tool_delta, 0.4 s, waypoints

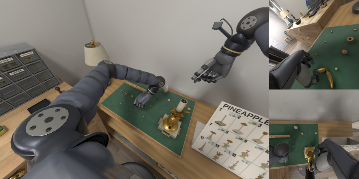R 277 270 337, -68 72 -14, 68 69 26, 11, tips 15 28 124, 15 65 125, 7 44 74, -10 41 66, -21 39 59. L 40 566 403, -4 100 -1, 89 4 46, 8, tips 17 -30 106, 18 -64 108, 7 -43 74, -10 -40 66, -21 -39 59. Base. Camera 612, 0 71 70, 100 0 0

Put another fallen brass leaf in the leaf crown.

R500500500500500500501t500500500i500500500m500500500r500500499l500500499 L486499524505505535501t500500501i500500500m500500500r500500500l500500500
